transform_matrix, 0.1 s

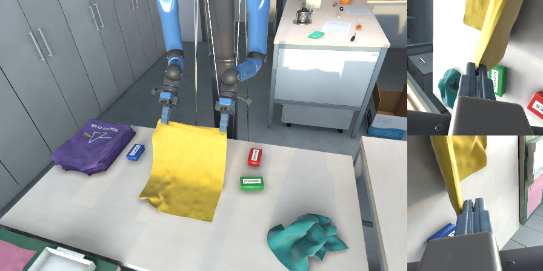R 513 -98 1033, 70 -1 -71, 71 0 70, 3. L 512 169 1032, 71 1 -70, -70 -1 -71, 3. Base. Camera 1349 424 1713, -72 -30 -63, -32 94 -8
right matrix: 0.005 0.711 0.703 0.513 1.000 0.001 -0.009 -0.098 -0.007 0.703 -0.711 1.033; gripper: 0.003
left matrix: 0.012 -0.704 0.710 0.512 -1.000 -0.006 0.011 0.169 -0.003 -0.710 -0.704 1.032; gripper: 0.003
base: 0.000 0.000 0.000

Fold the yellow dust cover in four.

right matrix: 0.005 0.729 0.684 0.486 1.000 0.013 -0.021 -0.102 -0.025 0.684 -0.729 1.009; gripper: 0.000
left matrix: 0.021 -0.722 0.691 0.486 -1.000 -0.006 0.023 0.174 -0.012 -0.692 -0.722 1.008; gripper: 0.000
